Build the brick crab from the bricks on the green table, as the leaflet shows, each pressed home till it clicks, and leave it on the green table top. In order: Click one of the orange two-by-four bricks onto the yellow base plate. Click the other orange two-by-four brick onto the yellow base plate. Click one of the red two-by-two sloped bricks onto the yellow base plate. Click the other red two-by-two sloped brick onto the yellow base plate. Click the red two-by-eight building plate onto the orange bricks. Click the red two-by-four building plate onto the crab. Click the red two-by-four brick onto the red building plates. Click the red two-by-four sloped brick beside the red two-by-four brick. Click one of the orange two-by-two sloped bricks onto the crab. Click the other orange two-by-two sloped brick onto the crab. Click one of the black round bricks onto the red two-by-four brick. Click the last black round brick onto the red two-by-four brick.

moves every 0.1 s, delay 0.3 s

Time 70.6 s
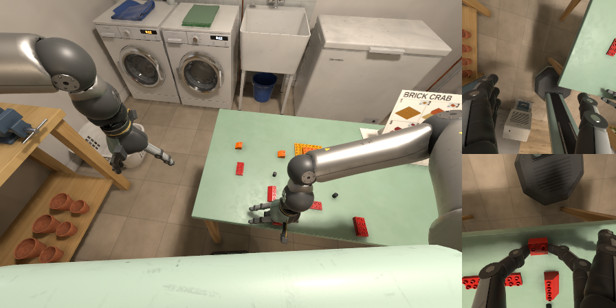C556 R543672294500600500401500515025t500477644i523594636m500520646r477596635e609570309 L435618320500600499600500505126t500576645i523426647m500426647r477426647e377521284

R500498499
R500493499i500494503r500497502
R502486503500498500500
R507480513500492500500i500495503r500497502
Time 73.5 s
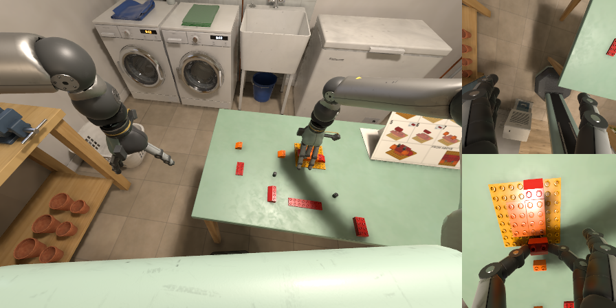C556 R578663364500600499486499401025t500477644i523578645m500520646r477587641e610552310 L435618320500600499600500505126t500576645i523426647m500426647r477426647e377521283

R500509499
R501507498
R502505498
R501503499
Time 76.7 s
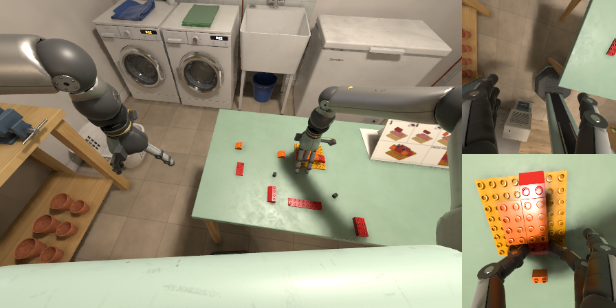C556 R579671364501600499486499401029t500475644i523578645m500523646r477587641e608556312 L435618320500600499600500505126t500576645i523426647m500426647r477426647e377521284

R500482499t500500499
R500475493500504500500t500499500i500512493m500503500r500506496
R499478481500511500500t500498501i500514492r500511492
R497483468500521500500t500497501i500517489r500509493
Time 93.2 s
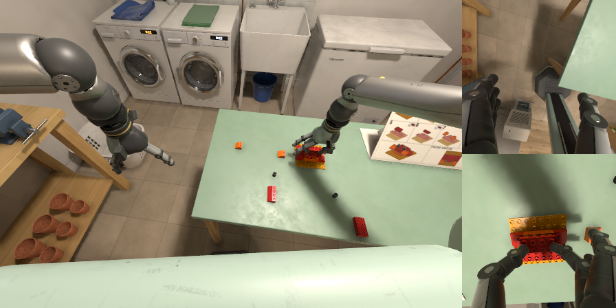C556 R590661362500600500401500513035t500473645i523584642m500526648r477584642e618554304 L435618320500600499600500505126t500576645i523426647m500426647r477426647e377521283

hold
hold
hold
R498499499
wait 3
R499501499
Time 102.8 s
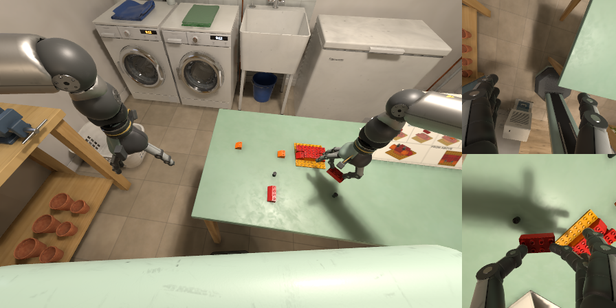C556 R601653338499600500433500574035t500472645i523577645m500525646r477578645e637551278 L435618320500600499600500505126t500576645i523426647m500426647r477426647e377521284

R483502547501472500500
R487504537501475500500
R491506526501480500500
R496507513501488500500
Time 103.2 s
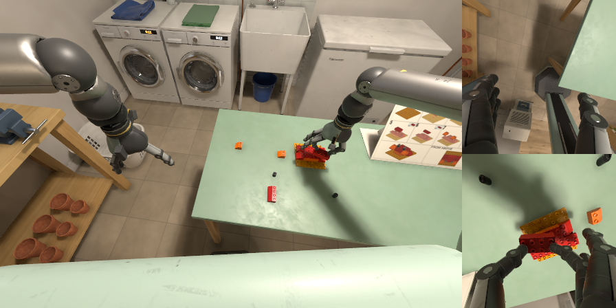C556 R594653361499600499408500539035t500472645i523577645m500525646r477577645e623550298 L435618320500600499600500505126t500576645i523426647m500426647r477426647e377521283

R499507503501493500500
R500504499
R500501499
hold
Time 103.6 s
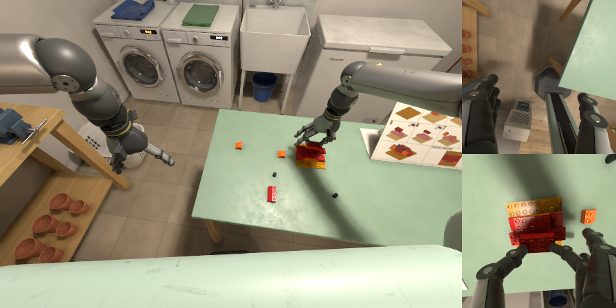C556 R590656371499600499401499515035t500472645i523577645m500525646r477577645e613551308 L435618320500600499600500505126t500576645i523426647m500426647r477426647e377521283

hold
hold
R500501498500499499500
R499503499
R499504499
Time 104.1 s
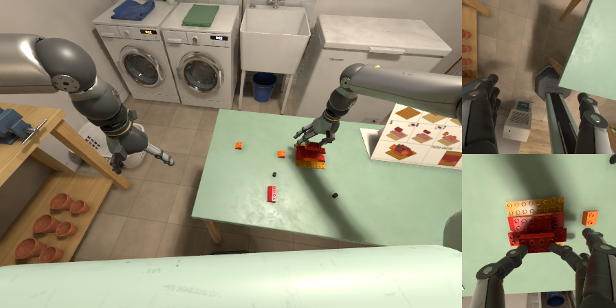C556 R590657371499600500401499513035t500472645i523577645m500525646r477577645e613552308 L435618320500600499600500505126t500576645i523426647m500426647r477426647e377521283

R499503499
hold
R500500498
hold
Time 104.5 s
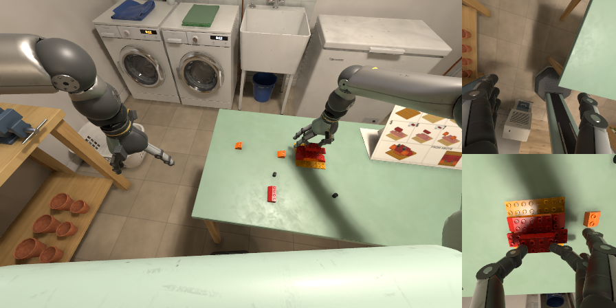C556 R590659371500600500401500512035t500472645i523577645m500525646r477577645e612553309 L435618320500600499600500505126t500576645i523426647m500426647r477426647e377521283

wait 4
R500500499500500499500
R500502499
R499506499
R499510499
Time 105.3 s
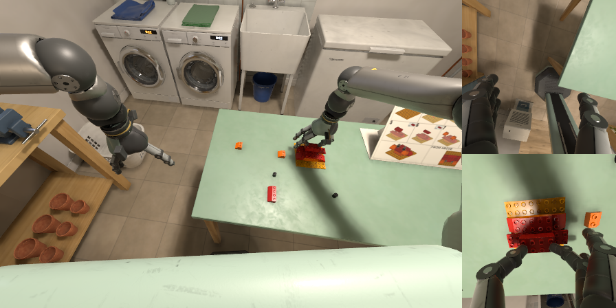C556 R590659371500600500401500512035t500472645i523577645m500525646r477577645e612553309 L435618320500600499600500505126t500576645i523426647m500426647r477426647e377521283

R499514498e493504505
R500517498500499500500e494507504
Re496508503
R501515498
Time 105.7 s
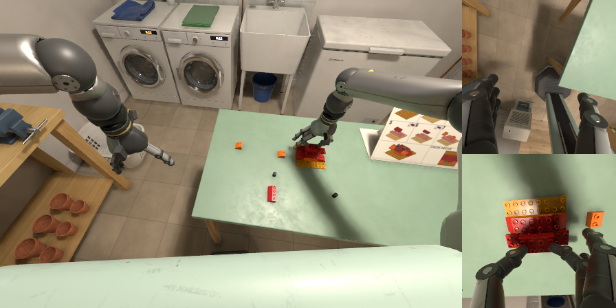C556 R590661372501600500401501513035t500471645i523577645m500524646r477577645e611554310 L435618320500600500600500505126t500576645i523426647m500426647r477426647e377521284

hold
hold
R502507498i500501500
R502500498t500507499i500507497m500492499r500507497
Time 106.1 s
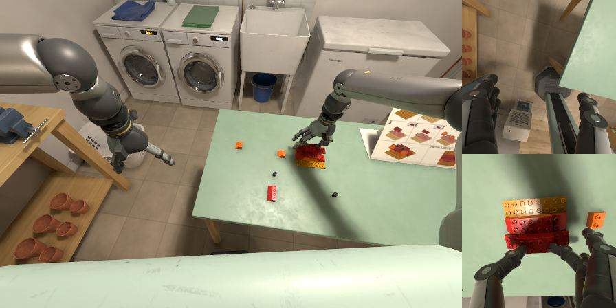C556 R590661373502600501401502512036t500471644i523577645m500524645r477577645e610554312 L436618321500600500600500505126t500576645i523426647m500426647r477426647e378521285

R501497498t500501500i500516491m500500501r500514492
R500496498t500497501i500518489m500506501r500519488
R500496498t500496501i500515490m500507501r500517488
Rt500495501i500512491r500512491
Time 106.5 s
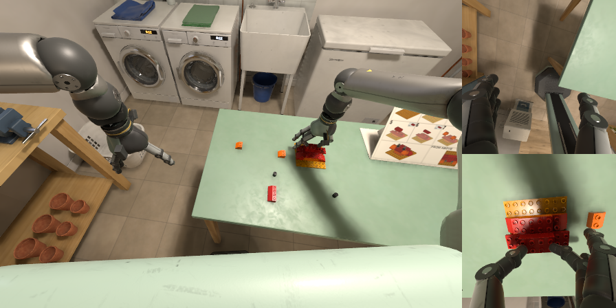C556 R590661371502600500401502512035t500471644i523581644m500525646r477581644e610553310 L435618320500600499600500505126t500576645i523426647m500426647r477426647e377521284

Rt500497500i500508494m500503500r500507495
Rr500504497
R500499500r500502498
R500494499
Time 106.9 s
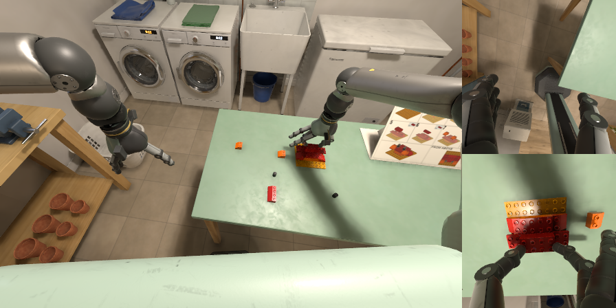C556 R590660371501600500401501512045t500468645i523599632m500531647r477599632e611553310 L435618320500600499600500505126t500576645i523426647m500426647r477426647e377521284

R498489497500499500500t500498500i500501499m500502500r500502498
R490487488500494500500t500495500m500505500
R479489477500487500500t500492500m500508500
R470492467500479500500t500489500m500511500
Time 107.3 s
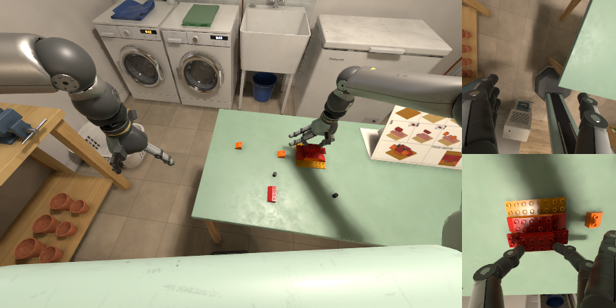C556 R590658371501600500401501512046t500467645i523601630m500531647r477599632e611552309 L435618320500600499600500505126t500576645i523426647m500426647r477426647e377521283

R464495461500473500500t500489500m500511500
R461497458500469500500i500502498e504492497
R460499458500467500500r500503497
R460501458499466500500t500497500
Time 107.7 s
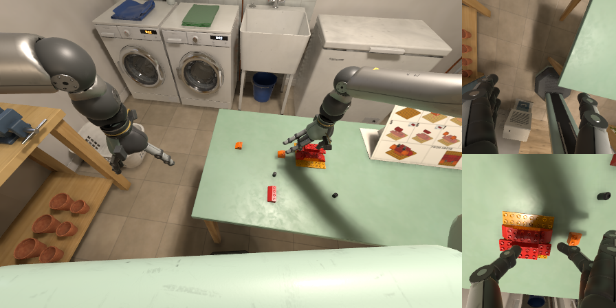C556 R580655361501600500401501488063t500459645i523601630m500540647r477601631e615549306 L435618320500600499600500505126t500576645i523426647m500426647r477426647e377521283

R461503458499466501500
R461504458499466501500
R461506458499467500500e484500514
R463508460499467500500e478502517
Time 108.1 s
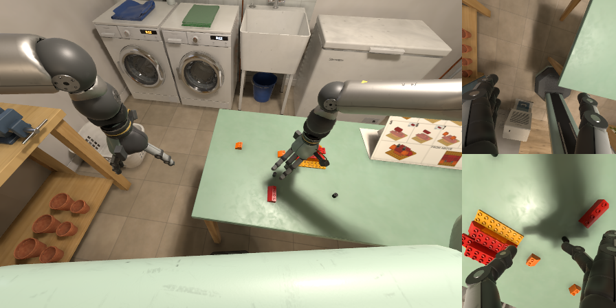C556 R563655343501600501419501442074t500453645i523601631m500546647r477601631e616547306 L435618320500600499600500505126t500576645i523426647m500426647r477426647e377521284

R467511464499467500500e476507517
R476516474500472500500e480511514
R487518486500479501500e486511509 Le500500501
R495514493500486501500
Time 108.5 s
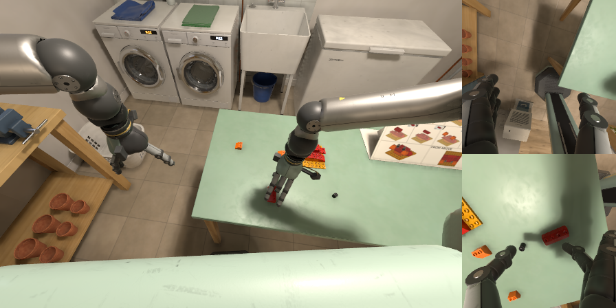C556 R547658326500600500458500409075t500453645i523601631m500546647r477600631e609548311 L435618320500600499600500505126t500576645i523426647m500426647r477426647e377521284

R499509497500493500500
R500504499500497500500
hold
hold
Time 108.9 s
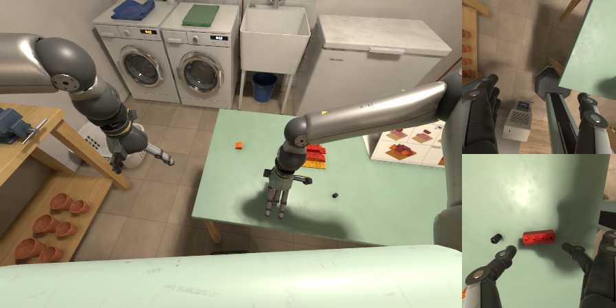C556 R542664320500600500485500401075t500453645i523601631m500546647r477600631e603551315 L435618320500600499600500505126t500576645i523426647m500426647r477426647e377521284

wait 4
R501500499
hold
R501500499
hold
hold
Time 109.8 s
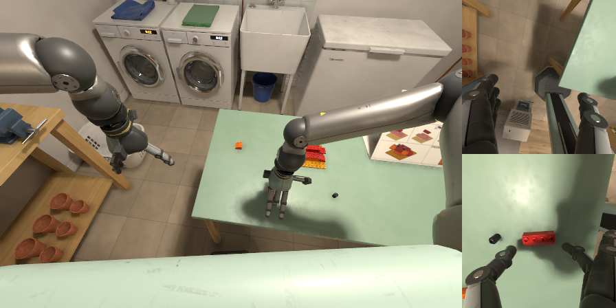C556 R542665320500600500486500401075t500453645i523601631m500546647r477600631e602552315 L435618320500600499600500505126t500576645i523426647m500426647r477426647e377521284

R500505499
R500511499500501501500
R501513499
R501512499t500502500i500502498m500498500r500502498
R500509499501500500500t500505500m500495500
R500505499t500508500m500491500
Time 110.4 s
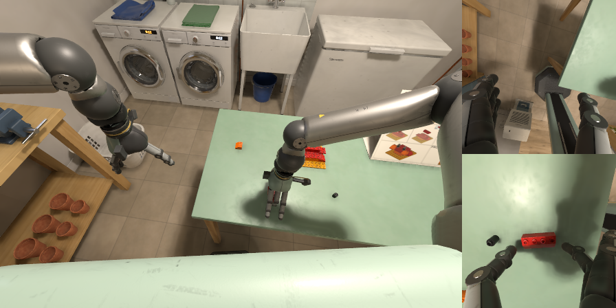C556 R542668320500600499486499401075t500453645i523601631m500546647r477600631e602554315 L435618320500600499600500505126t500576645i523426647m500426647r477426647e377521284

R500502499t500511500i500502498m500489500
Rt500503500m500499500
Rt500507499i500501499m500489498r500502498
Rt500516497i500499501m500474494r500499501
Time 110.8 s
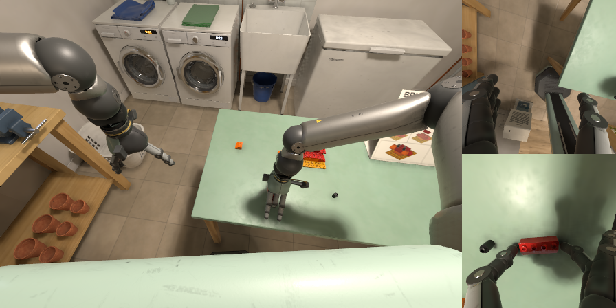C556 R542672320500600500486500401068t500456645i523601631m500542647r477600632e602557315 L435618320500600499600500505126t500576645i523426647m500426647r477426647e377521284

Rt500526494i500496503m500460487r500496503
Rt500527493i500494505m500460486r500494505
Rt500530492i500493505m500459485r500493505
Ri500493505r500493505
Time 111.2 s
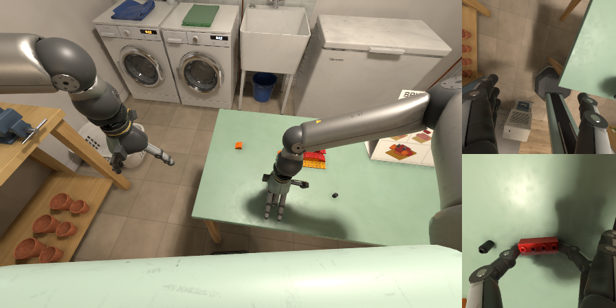C556 R542672320500600500486500401058t500460645i523599632m500536646r477598633e602557315 L435618320500600499600500505126t500576645i523426647m500426647r477426647e377521284

Ri500494504
Ri500494504r500495503
hold
Ri500495503r500496502
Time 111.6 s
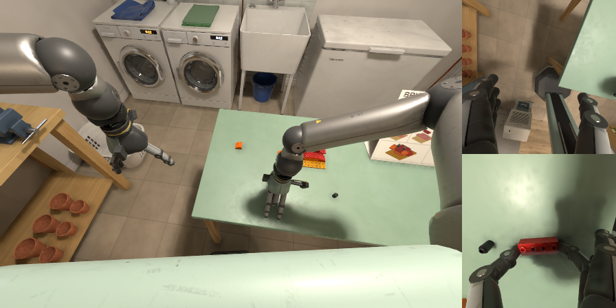C556 R542672320500600500486500401057t500461645i523591638m500536646r477591639e602557315 L435618320500600499600500505126t500576645i523426647m500426647r477426647e377521284

R500498499r500496502
R500493499r500496502
R501487500500499500500i500498501r500495502
R506479503500493500500
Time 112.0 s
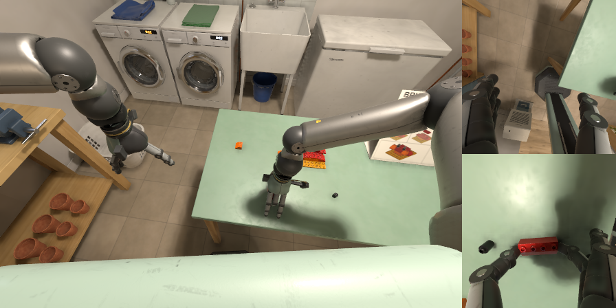C556 R542672320500600500486500401057t500461645i523586642m500536646r477586641e602557315 L435618320500600499600500505126t500576645i523426647m500426647r477426647e377521284

R512472509500486500500i500498501r500496502
R522471518500479500500
R532474526500472499500e518474487
R538479532500468499500e521481484
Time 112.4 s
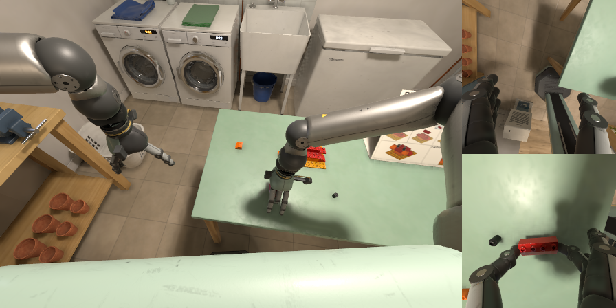C556 R544665321499600500493500400057t500461645i523584643m500536646r477580644e604553314 L435618320500600499600500505126t500576645i523426647m500426647r477426647e377521284

R539485534500467500500e519494484
R541490535500466499500e515499487
R541491536500465499500e512500490
R540493535500465500500e508500493
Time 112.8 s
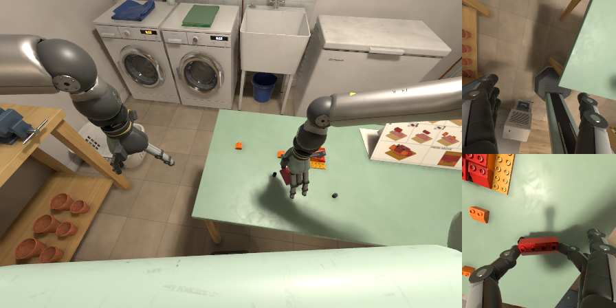C556 R557656334500600500534500406057t500461645i523583643m500536646r477579645e612544309 L435618320500600499600500505126t500576645i523426647m500426647r477426647e377521284

R540497534501465499500e502498498
R538500532501465499500e495496504
R535501530501466499500e496501504
R528505524501471500500e495508505
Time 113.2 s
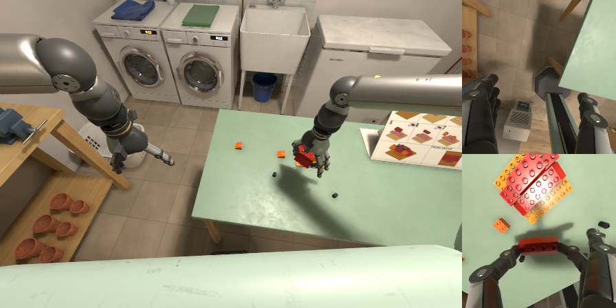C556 R575653349500600499577500436057t500461645i523583643m500536646r477579645e618543303 L435618320500600499600500505126t500576645i523426647m500426647r477426647e377521284

R520508516500477500500e493508507
R509508508500485499500e495505506
R502506501501492499500
R499504498
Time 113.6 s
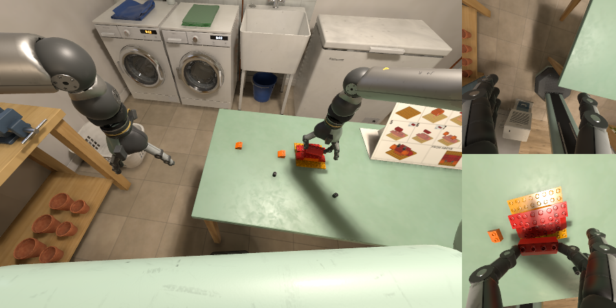C556 R589654361500600499597500477057t500461645i523583643m500536646r477579645e617544304 L435618320500600499600500505126t500576645i523426647m500426647r477426647e377521283

hold
hold
hold
hold
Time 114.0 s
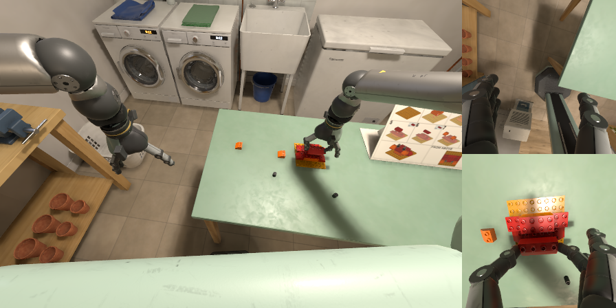C556 R590657363501600500599499487057t500461645i523583643m500536646r477579645e616546305 L435618320500600499600500505126t500576645i523426647m500426647r477426647e377521283

R500501500500499500500
R500503500500499501500
R500506500
R500509499
R500509499
R500507500
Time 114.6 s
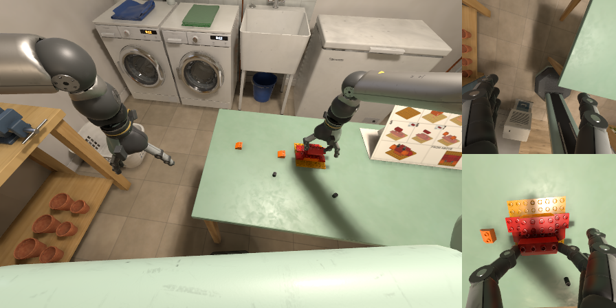C556 R590658363500600500599500488057t500461645i523583643m500536646r477579645e616546306 L435618320500600499600500505126t500576645i523426647m500426647r477426647e377521284

R500505500
R500504499
hold
R500500499
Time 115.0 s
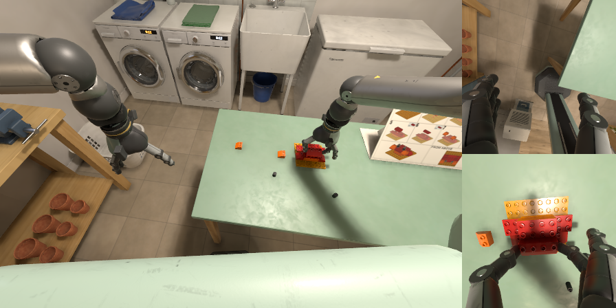C556 R590662363500600500599500488057t500461645i523583643m500536646r477579645e615548306 L435618320500600499600500505126t500576645i523426647m500426647r477426647e377521283

hold
hold
hold
hold
hold
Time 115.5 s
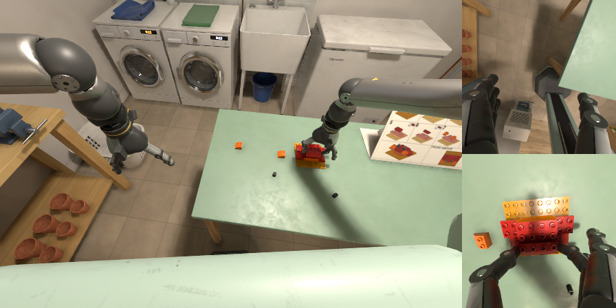C556 R590663363500600500599500488057t500461645i523583643m500536646r477579645e615549307 L435618320500600499600500505126t500576645i523426647m500426647r477426647e377521284

hold
R500499500
R500500501
R500501500
R499502499
R499503499
R499504499
R500505498
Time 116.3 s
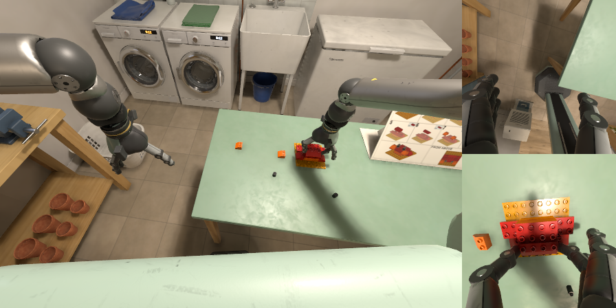C556 R590664364500600500599500488057t500461645i523583643m500536646r477579645e614549307 L435618320500600499600500505126t500576645i523426647m500426647r477426647e377521284

R500506498
R500506498500500500500
hold
hold
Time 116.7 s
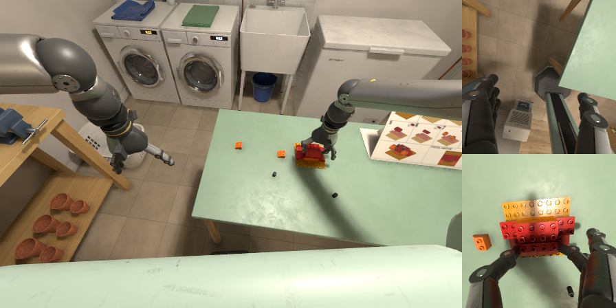C556 R590664365500600500599500488056t500462644i523583643m500536646r477579645e614550308 L435618320500600499600500505126t500576645i523426647m500426647r477426647e377521284

R500504498
R500502498
hold
R500502498
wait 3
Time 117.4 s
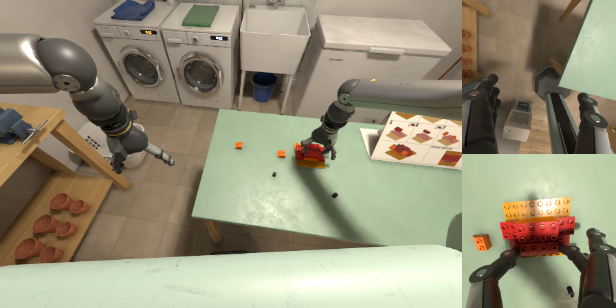C556 R590664364500600500599500488056t500462644i523583643m500536646r477579645e614550307 L435618320500600499600500505126t500576645i523426647m500426647r477426647e377521284

R500503498
R500502498
R499501499
hold
R501500498
hold
R500500499
R500499498
hold
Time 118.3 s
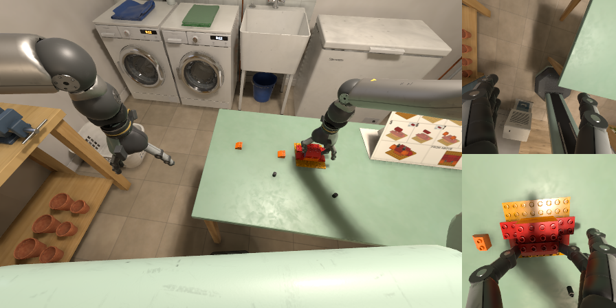C556 R590664364500600500599500488056t500462644i523583643m500536646r477579645e614550307 L435618320500600499600500505126t500576645i523426647m500426647r477426647e377521284

R500500498
R499501499
R499502499
hold
hold
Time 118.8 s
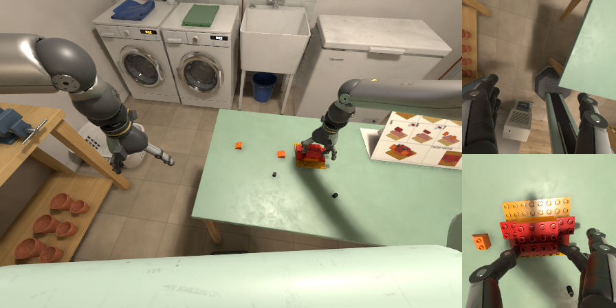C556 R590664364500600500599500488056t500462644i523583643m500536646r477579645e615550307 L435618320500600499600500505126t500576645i523426647m500426647r477426647e377521284

R499501498
R497500499
hold
R498500500
R499499501
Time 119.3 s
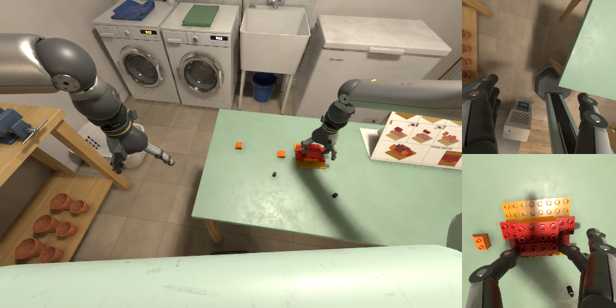C556 R590664364500600500599500488056t500462644i523583643m500536646r477579645e614550307 L435618320500600499600500505126t500576645i523426647m500426647r477426647e377521284

R499500500
R499501499
R500502499
hold
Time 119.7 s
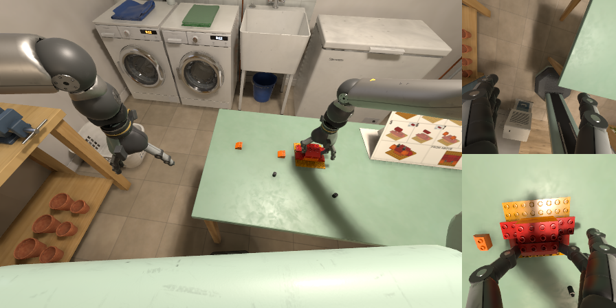C556 R590664364500600500599500488056t500462644i523583643m500536646r477579645e614550307 L435618320500600499600500505126t500576645i523426647m500426647r477426647e377521284

R500502498
R501501499
R501500500
R502500500
R503499500
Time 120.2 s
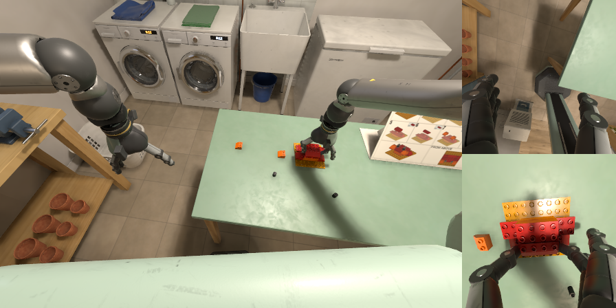C556 R590664364500600500599500488056t500462644i523583643m500536646r477579645e614550308 L435618320500600499600500505126t500576645i523426647m500426647r477426647e377521284

R503499499
R502501499
hold
R500502499
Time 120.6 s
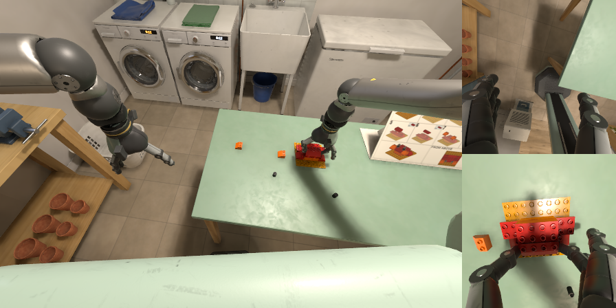C556 R590664365500600500599500488056t500462644i523583643m500536646r477579645e614550307 L435618320500600499600500505126t500576645i523426647m500426647r477426647e377521284

hold
R499502498
R500502498
R501501498
hold
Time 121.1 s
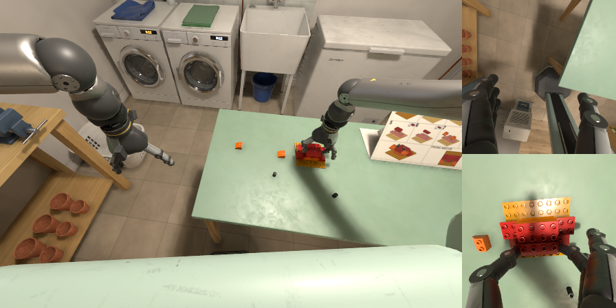C556 R591664365500600500599500488056t500462644i523583643m500536646r477579645e614550308 L435618320500600499600500505126t500576645i523426647m500426647r477426647e377521284

R500500497
R501499495
R501500496
R501501499
R500502500
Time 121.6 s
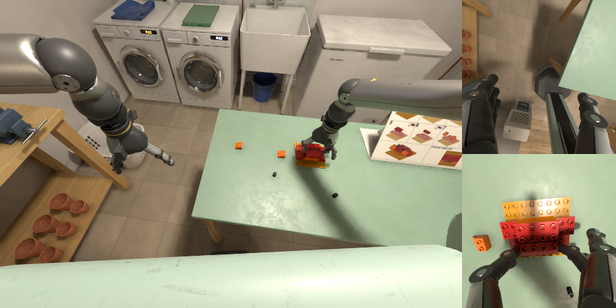C556 R591664364500600500599500488056t500462644i523583643m500536646r477579645e614550307 L435618320500600499600500505126t500576645i523426647m500426647r477426647e377521284

hold
R499502500
R499501499
R499500499
